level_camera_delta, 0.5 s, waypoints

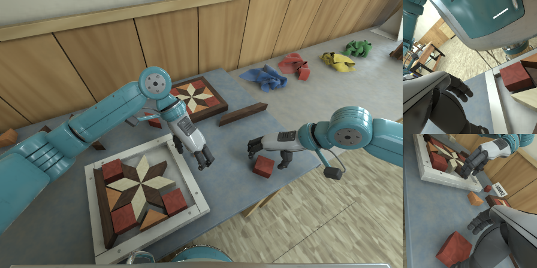R 195 462 253, 0 100 0, -90 0 44, 71, tips 15 4 124, 21 90 126, 4 90 126. L -29 428 242, -1 100 -1, -79 0 61, 63, tips 15 -7 124, 21 -86 125, 4 -86 125. Base. Camera 517, 0 80 61, 100 0 0

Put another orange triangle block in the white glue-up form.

Rt500500500i500501500m500500500 L528522573501466500501t500501500i500500500m500500500
